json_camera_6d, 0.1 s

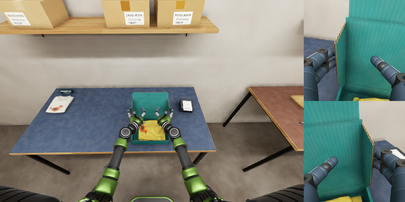R 94 58 927, 13 -61 78, 99 9 -9, 60, tips 0 -40 145, 12 37 147, -12 37 146. L -115 60 927, -12 -61 78, 99 -9 8, 59, tips 0 40 145, 12 -37 146, -12 -37 146. Base. Head 0 48. Camera 953, 0 -67 -74
{"right": {"position": [0.094, 0.058, 0.927], "rotation": [0.019, -0.787, -0.617, 0.992, 0.092, -0.087], "gripper": 0.060, "thumb": [0.000, -0.040, 0.145], "index": [0.012, 0.037, 0.147], "middle": [-0.012, 0.037, 0.146]}, "left": {"position": [-0.115, 0.060, 0.927], "rotation": [-0.021, -0.788, -0.615, 0.992, -0.091, 0.083], "gripper": 0.059, "thumb": [0.000, 0.040, 0.145], "index": [0.012, -0.037, 0.146], "middle": [-0.012, -0.037, 0.146]}, "base": [0.000, 0.000, 0.000], "head": [0.001, 0.837]}

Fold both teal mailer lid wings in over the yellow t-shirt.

{"right": {"position": [0.095, 0.058, 0.927], "rotation": [0.020, -0.787, -0.617, 0.992, 0.093, -0.087], "gripper": 0.061, "thumb": [0.000, -0.040, 0.145], "index": [0.012, 0.038, 0.147], "middle": [-0.012, 0.038, 0.146]}, "left": {"position": [-0.116, 0.060, 0.928], "rotation": [-0.021, -0.788, -0.615, 0.992, -0.091, 0.083], "gripper": 0.060, "thumb": [0.000, 0.040, 0.145], "index": [0.012, -0.038, 0.146], "middle": [-0.012, -0.038, 0.146]}, "base": [0.000, 0.000, 0.000], "head": [0.001, 0.837]}
